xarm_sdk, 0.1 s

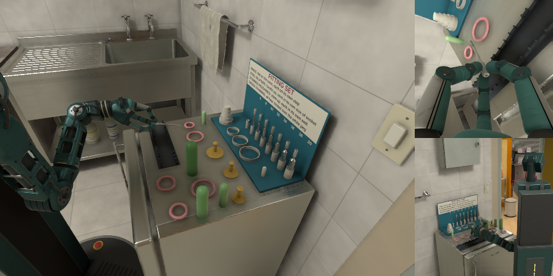R 224 397 95, 66 45 -60, -49 -34 -80, 9, tips 0 -12 152, 11 6 152, -12 7 152. Base. Camera 600 -256 588, -19 77 -61, 97 25 2
arm.set_servo_cartesian([223.7, 397.3, 94.5, -126.7, 0.0, -55.5])
arm.set_gripper_position(53)
arm.move_thumb(0.0, -11.9, 152.3)
arm.move_index(11.2, 6.4, 152.4)
arm.move_middle(-12.1, 7.0, 152.3)
base.move(0.0, 0.0, 0.0)

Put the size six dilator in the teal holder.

arm.set_servo_cartesian([250.5, 412.2, 127.1, -127.1, 0.1, -55.3])
arm.set_gripper_position(0)
arm.move_thumb(0.0, -10.9, 151.3)
arm.move_index(7.8, 3.8, 150.5)
arm.move_middle(-8.4, 5.2, 150.5)
base.move(-0.1, 0.0, 0.0)
